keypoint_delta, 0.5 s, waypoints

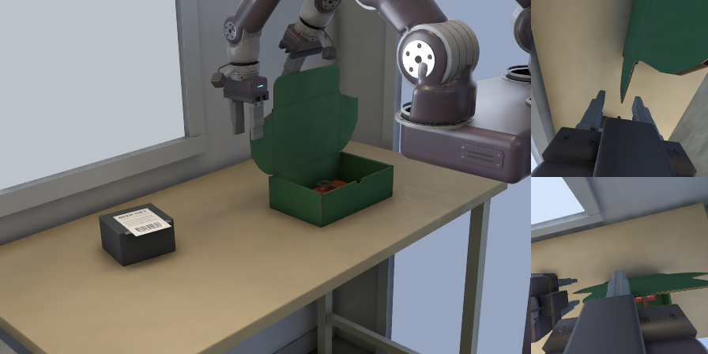R 44 346 1598, -35 86 37, 73 0 69, 0. L -52 442 1482, 1 100 0, 68 -1 -73, 50. Base. Camera 1426, -1 35 94, 100 3 0

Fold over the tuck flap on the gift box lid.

R500500500 L513501514499500501500499501 B500500500
